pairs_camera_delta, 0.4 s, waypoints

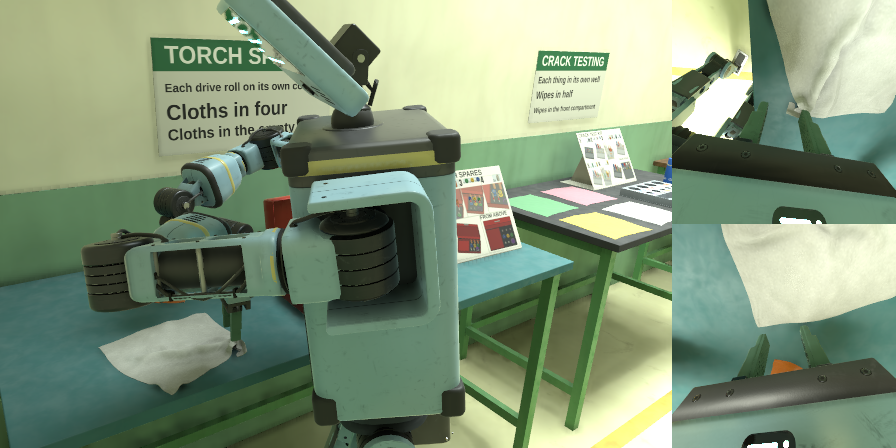R -371 153 1288, 1 97 26, -75 18 -64, 44. L -218 218 1119, -6 92 39, -45 -38 81, 44. Base. Camera 665, 4 -95 -32

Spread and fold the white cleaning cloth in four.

R: position x=-17 y=-14 z=-11 rotation rx=-1.0 ry=+1.0 rz=+0.1 | L: position x=-7 y=-10 z=-18 rotation rx=-3.9 ry=+6.6 rz=+1.3 | base forward=+0 left=+0 turn_left=+0.0
